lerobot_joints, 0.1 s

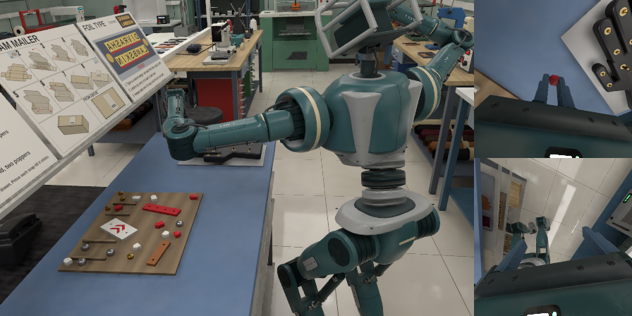R joints 148 67 -107 112 -54 115 -130, 312 -310 322, 0 0 -100, 0 -100 0, 110. L joints 67 73 -60 94 84 -99 21, 438 445 76, -2 0 -100, 5 -100 0, 17. Torso joints 322. Base. Camera -787 800 646, 82 -38 -43, -44 -90 -5
{"right_j1.pos": 148.3, "right_j2.pos": 66.6, "right_j3.pos": -107.1, "right_j4.pos": 112.3, "right_j5.pos": -53.7, "right_j6.pos": 114.7, "right_j7.pos": -129.6, "right_grip.pos": 100, "left_j1.pos": 67.2, "left_j2.pos": 72.9, "left_j3.pos": -60.4, "left_j4.pos": 93.6, "left_j5.pos": 84.1, "left_j6.pos": -99.0, "left_j7.pos": 21.2, "left_grip.pos": 15, "t1.pos": 321.7, "forward.pos": 0.0, "left.pos": 0.0, "turn_left.pos": 0.0}

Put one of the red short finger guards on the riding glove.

{"right_j1.pos": 148.4, "right_j2.pos": 66.5, "right_j3.pos": -107.0, "right_j4.pos": 112.0, "right_j5.pos": -53.6, "right_j6.pos": 114.9, "right_j7.pos": -129.6, "right_grip.pos": 100, "left_j1.pos": 72.2, "left_j2.pos": 62.6, "left_j3.pos": -63.2, "left_j4.pos": 85.1, "left_j5.pos": 80.4, "left_j6.pos": -100.5, "left_j7.pos": 12.8, "left_grip.pos": 8, "t1.pos": 319.6, "forward.pos": -0.2, "left.pos": 0.1, "turn_left.pos": 0.0}
